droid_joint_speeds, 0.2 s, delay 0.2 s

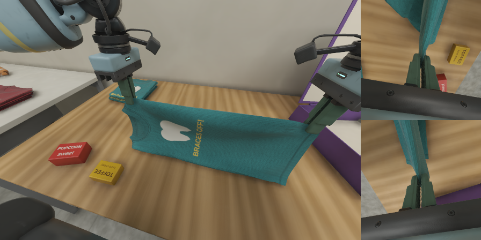R joints 156 42 -96 101 -64 101 -30, 491 -206 177, -3 0 -100, 100 1 -3, 5. L joints 155 46 -94 102 -65 103 -31, 488 234 175, -3 -1 -100, -100 -1 3, 5. Torso joints 253. Base. Head 15 42. Camera 241 22 359, 72 19 -67, 26 -97 0

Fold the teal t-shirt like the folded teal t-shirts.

[-0.16, -0.13, -0.06, -0.26, -0.07, 0.00, -0.15, 0.94, -0.16, -0.12, -0.06, -0.25, -0.06, -0.01, -0.15, 0.95, 0.000, 0.000, 0.000, 0.00, 0.00, 0.00]
